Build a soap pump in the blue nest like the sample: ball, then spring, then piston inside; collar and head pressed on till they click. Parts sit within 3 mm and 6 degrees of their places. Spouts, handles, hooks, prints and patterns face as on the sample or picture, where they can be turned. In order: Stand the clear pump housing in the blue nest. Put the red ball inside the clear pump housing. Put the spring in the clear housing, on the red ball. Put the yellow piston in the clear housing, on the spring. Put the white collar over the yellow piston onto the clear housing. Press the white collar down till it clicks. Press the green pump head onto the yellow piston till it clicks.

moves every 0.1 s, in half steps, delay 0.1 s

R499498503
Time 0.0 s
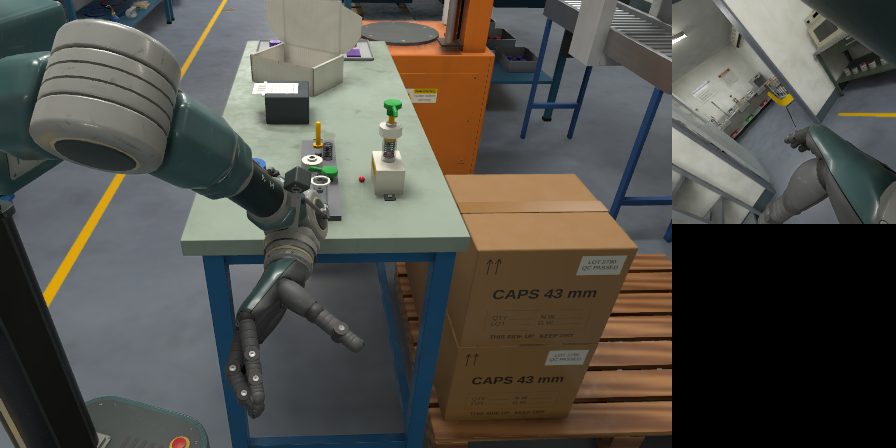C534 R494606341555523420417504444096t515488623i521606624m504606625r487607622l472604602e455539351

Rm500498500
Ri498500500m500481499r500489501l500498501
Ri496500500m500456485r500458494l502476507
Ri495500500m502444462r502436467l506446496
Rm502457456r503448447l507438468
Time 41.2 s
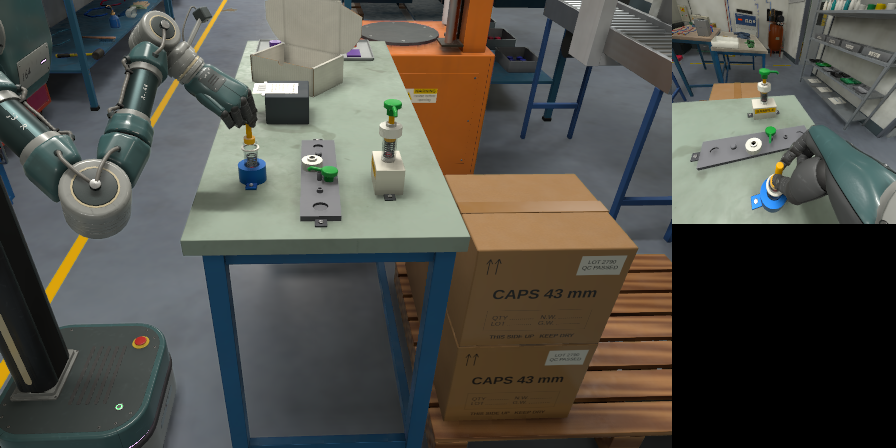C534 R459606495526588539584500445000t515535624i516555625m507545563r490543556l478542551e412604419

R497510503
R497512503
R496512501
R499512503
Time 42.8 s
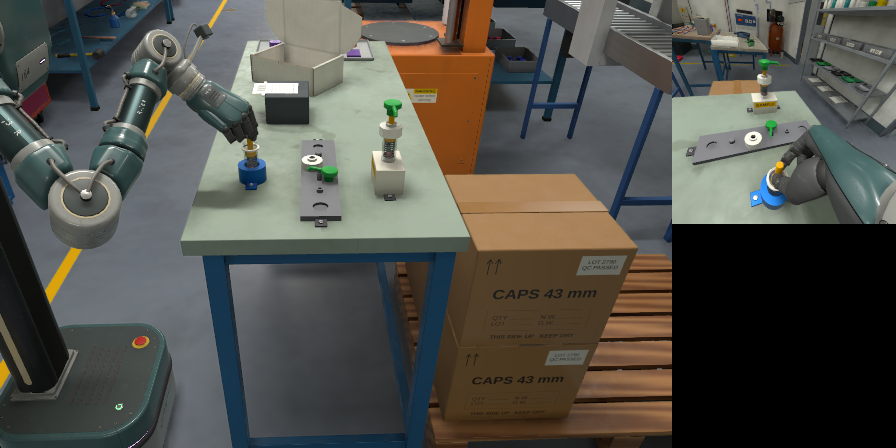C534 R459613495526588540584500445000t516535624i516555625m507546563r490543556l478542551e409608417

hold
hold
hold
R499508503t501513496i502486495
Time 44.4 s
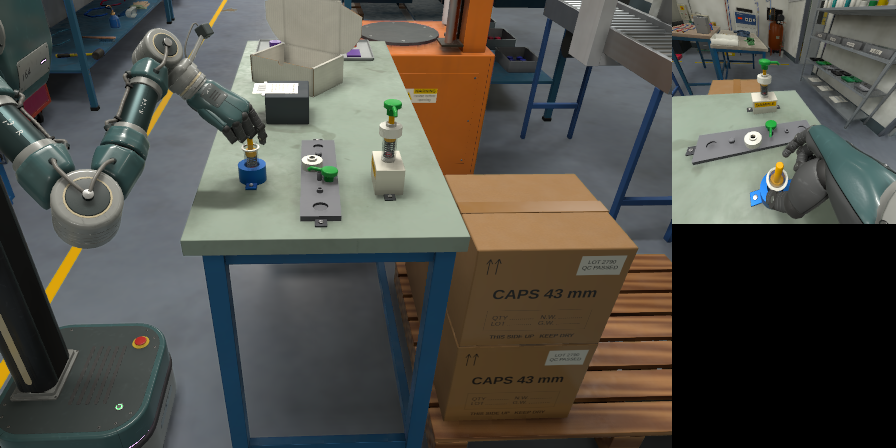C534 R459613495526588539584500445037t515511624i515582625m507544570r490540563l478540556e409608418

R499498503
R499488503r500499501l500500502
R499476503r500500501e513484502
R518462508498500501500l501500501
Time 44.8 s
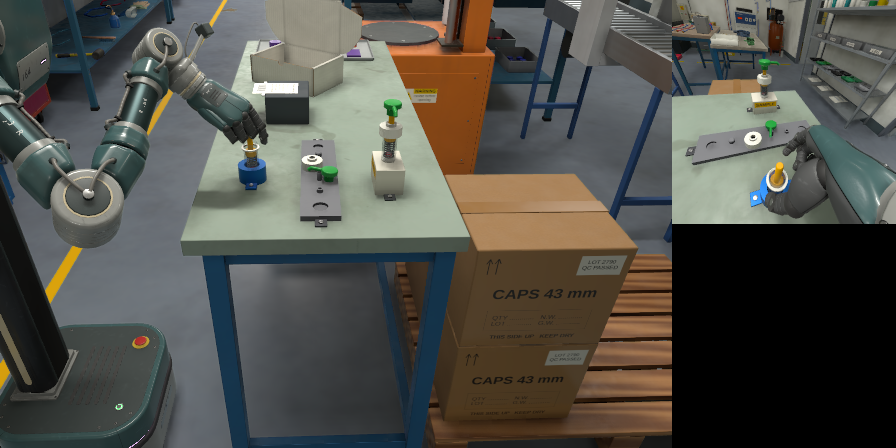C534 R459612495526588539584500445038t515510625i515583625m506544574r490540565l478540558e409607418

R541458515496500501500
R568482522495502504500
R584516527495502504500
R589546528493502505500
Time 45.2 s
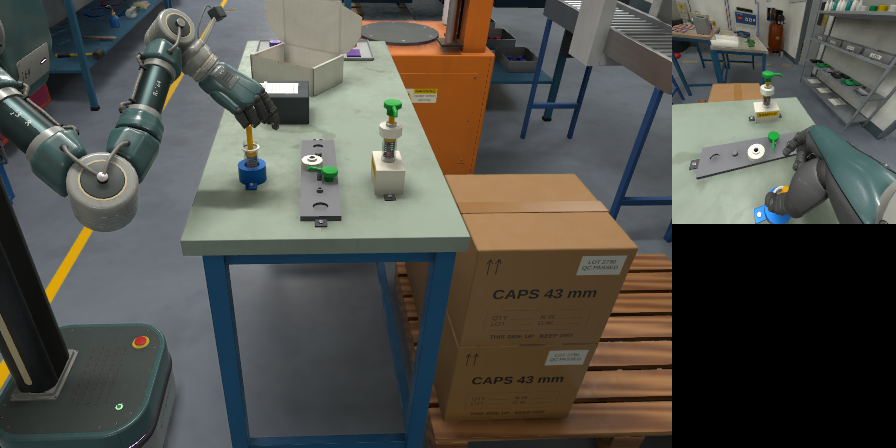C534 R467606498524590537583500445038t515510625i515583625m506544574r490540566l479540559e416602423

R586558526492502503500e516496533
R572560523494502502500
R555554518496502501500
R534544511
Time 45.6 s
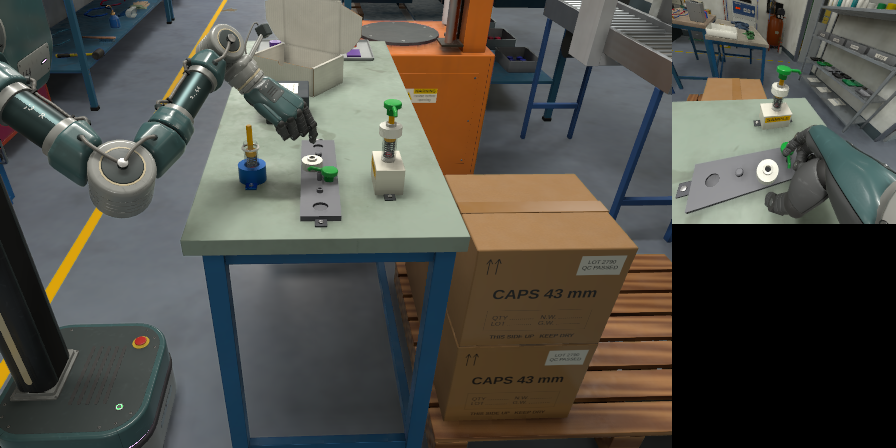C534 R484616503522592533583500444038t515510625i515583625m506544574r490540566l479540559e419602430

R517530507
R507518502
R501510502
R499506503
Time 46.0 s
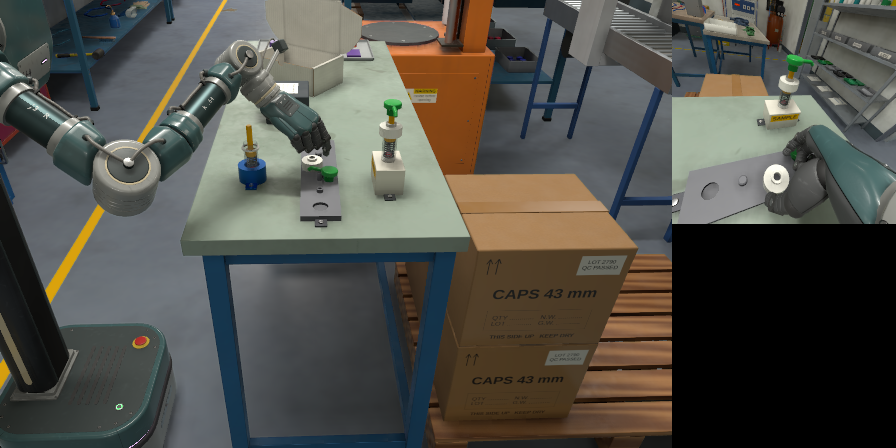C534 R490623504522592532582500443038t515510625i515583625m506544574r490540566l479540559e419603433

hold
hold
hold
R498516501
R498530501
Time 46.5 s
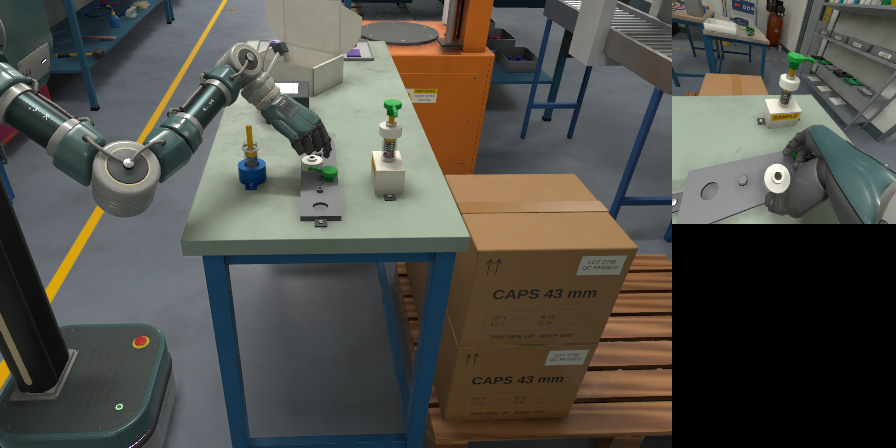C534 R490624504522592532582500443038t515510625i515583625m506544574r490540566l479540559e419603433

R498532501
R498522501
R496514501
R496508501
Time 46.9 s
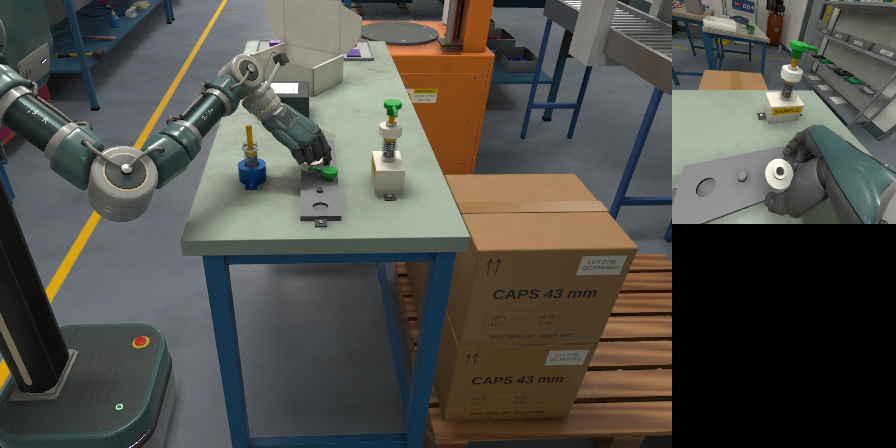C534 R490630504522592532582500443038t515510625i515583625m506544574r490540566l479540559e417606433

hold
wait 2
Rt500504500i500495500
hold
Rt500504500i500495500
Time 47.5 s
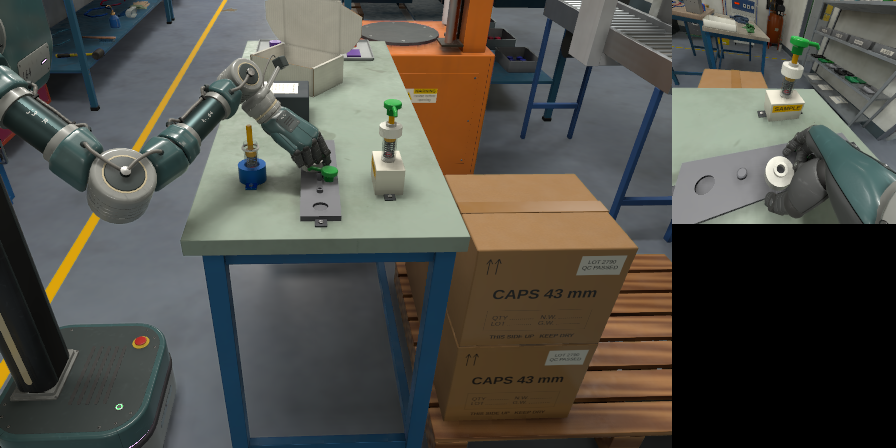C534 R490631504522592532582500443037t515511625i515582625m506544574r490540566l479540559e417606433

Rt500504500i500495500
Rt500504500i500495500
Ri500495500
Rt500504500i500495500
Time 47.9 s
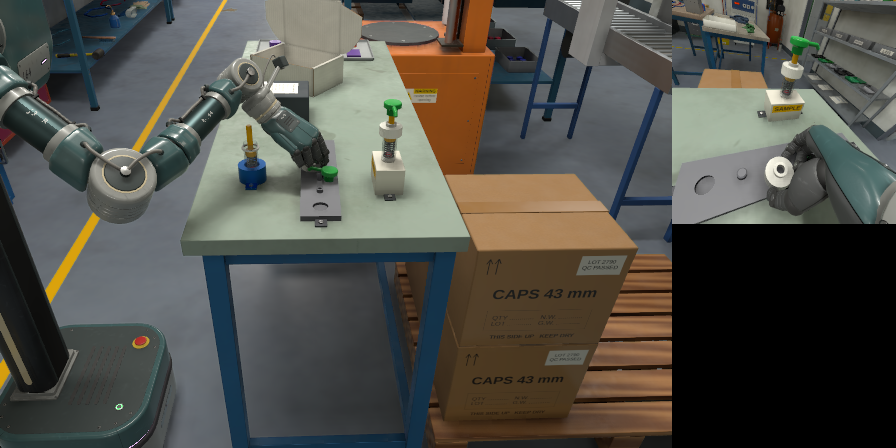C534 R490631504522592532582500443028t515516625i515575626m506544574r490540566l479540559e417606433

Rt500505500i500498500
Rt500506499i500494499
Rt500512498i501488498m501500497r500500497l500500498
Rt501517497i502482496
Rt501516497m500500497l500500497
R499494503m500500497r500500497
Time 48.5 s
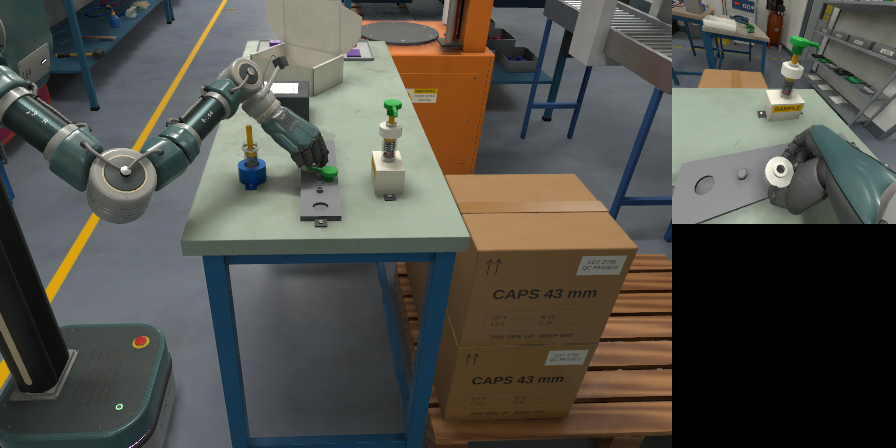C534 R490631504522592532582500443025t515519624i515573625m507544572r490540564l479540558e417606433

R499486503t501510498i501489498m500500497l501501498e508488499
R494468500t501508499i501491499m500500497r500500497l501501498
R482444496500502500500m500500497r500500497l500501498
R466426493t500509499m500500497l500500498
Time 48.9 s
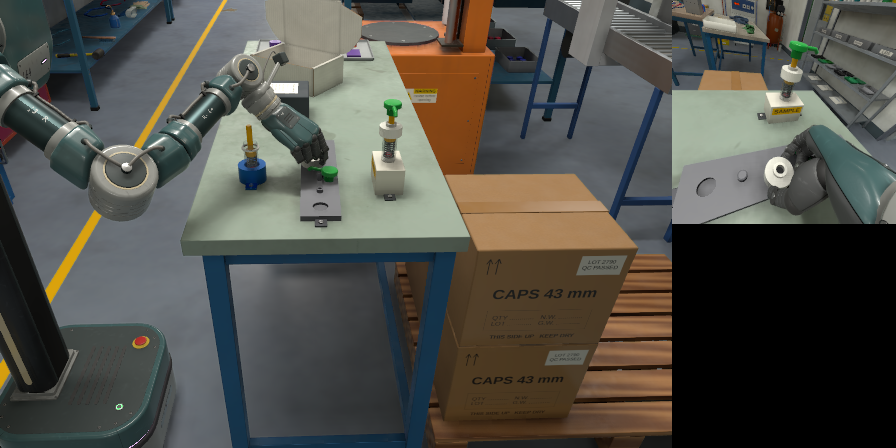C534 R490628504522592532582500443025t515518624i515573626m506544568r490540561l479540555e418605432

R452414490500504500500i501491498m500500497r499501497l500500498
R438416488498504501500t500511499i501489498m500500497l500500498e511476490
R429420485498504501500t501513498i501488497m500501498e511478490
R419428482498504501500t501515497i501486497r500501499l500501499e507484489
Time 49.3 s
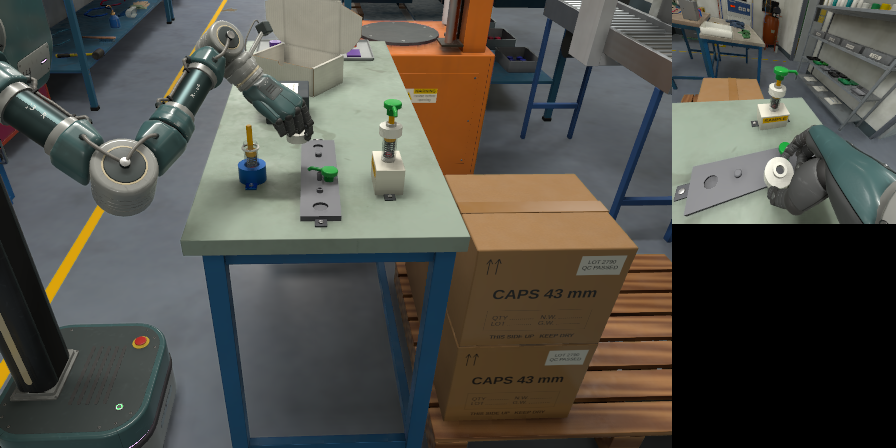C534 R481612501523592532581500441025t515518625i515572626m506544564r490541558l479541553e420601430

R415438482500504500500t501517497i502485497m500501499r500501499l500501499e516452469
R420460484500504500500t501519496i502482496e521418448
R433496484r500501499e511434449
R454522489499502503500r500501499e498470465
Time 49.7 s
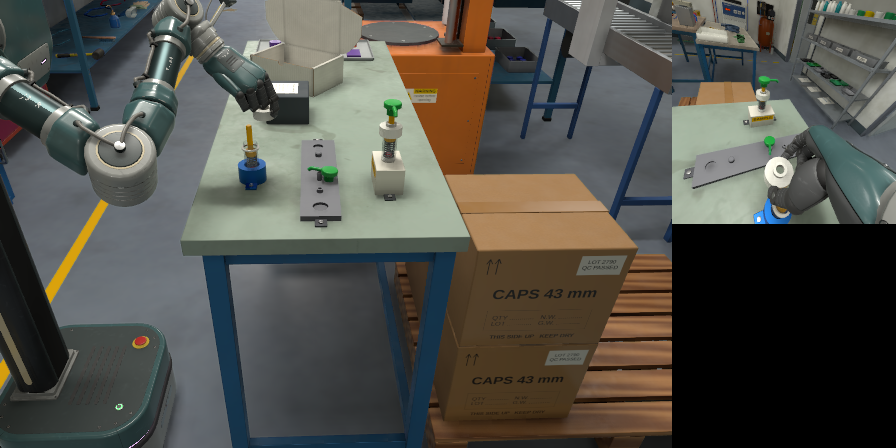C534 R465599497525592531579499439025t515518624i515572626m506545563r490542557l478542551e423591424

R478528497t501516497i502485496e495490481
R492520503t501514498i502486497e498492488
R497514503t501508499i502491499e500488489
R498508501e501488491
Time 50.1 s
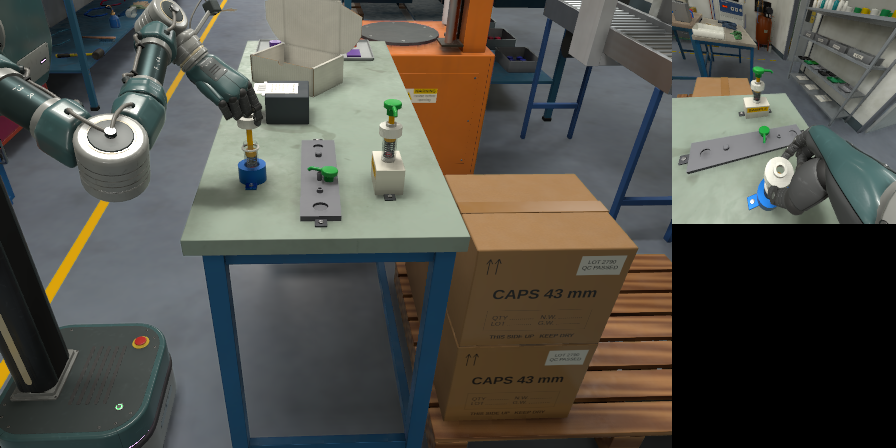C534 R459604496524592530578500438025t515519624i514572625m506545563r490543556l478542551e423587419

R498502501e500492494
Rt500509499i501491498m500500501
hold
hold
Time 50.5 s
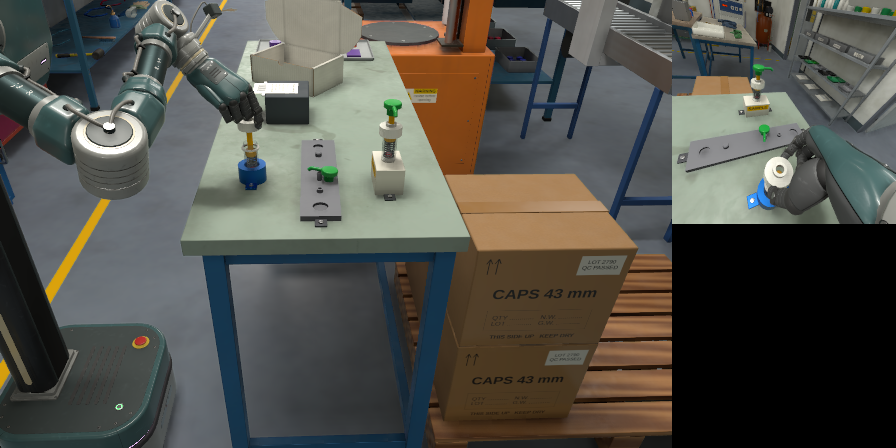C534 R459605496524592530579500438026t515518625i515573626m506545563r490543556l478542551e423585418

hold
R498504501e499494492
R497508499e500486487
R497510499e500486489
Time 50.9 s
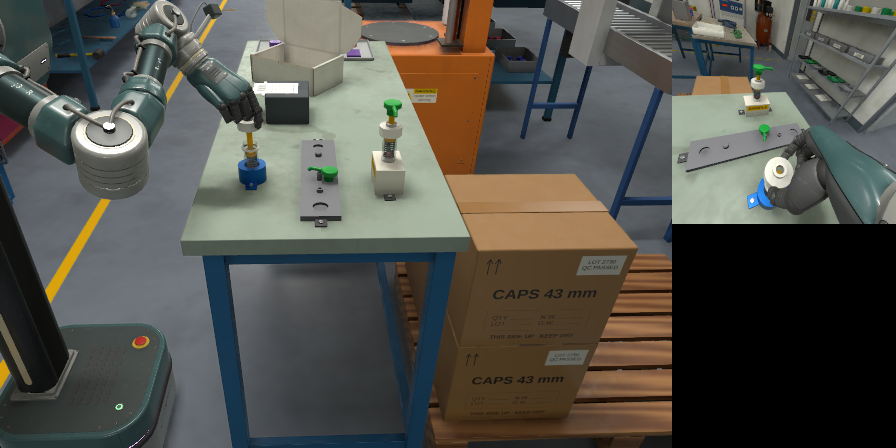C534 R459605496524592530579500438026t515518625i515572625m506545564r490543556l478542551e423585418

R496510501e500492494
R497510503e499498496
R497508503
R499510503
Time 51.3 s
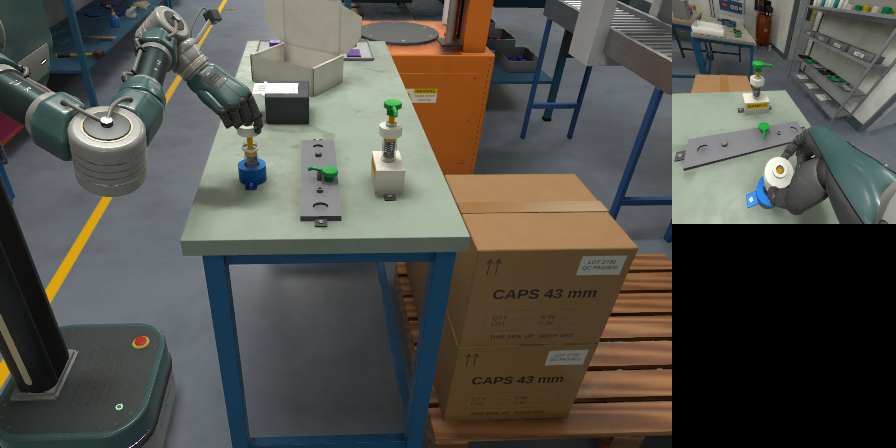C534 R458608495524592530579500438026t515518625i515572625m506545564r490543556l478542551e423583417

R499508503
hold
hold
R496512501
